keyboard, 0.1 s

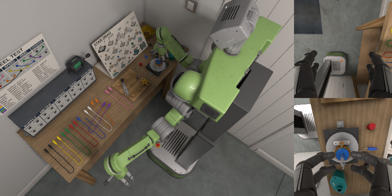R 141 1219 974, -1 100 0, -76 -1 65, 33, tips 18 -24 131, 18 25 131, -18 25 131, -18 -25 131. L -94 1157 166, 0 100 1, -79 -1 62, 126, tips 18 74 147, 18 -74 147, -18 -74 147, -18 74 147. Base. Camera 1309, 4 88 47, 100 -4 0

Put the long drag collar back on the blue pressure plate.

R> a7 r13 s5 q3 x3 thumb 0 -3 1 index 0 3 1 middle 0 4 2 ring 0 -3 2
